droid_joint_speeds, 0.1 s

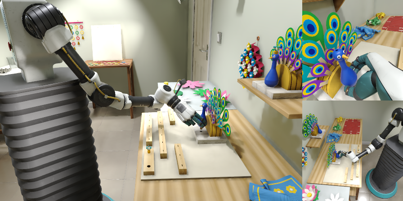R joints 23 4 53 -55 -62 145, 565 -402 864, 64 -25 -73, -34 -94 3, 38, tips 15 20 124, 24 75 125, 6 72 125, -10 43 55, -22 42 51. Torso joints 445. Base. Camera -149 -1041 1332, 53 77 -35, 82 -57 -4

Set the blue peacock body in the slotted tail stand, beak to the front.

[-0.03, -0.02, -0.09, -0.21, 0.09, 0.31, 0.77, 0.000, 0.000, 0.000, 0.000, 0.000, 0.000, 0.000, 0.000, 0.000, 0.000, 0.000, 0.000, 0.000, 0.000, 0.000, 0.000, 0.000, 0.000, 0.00]
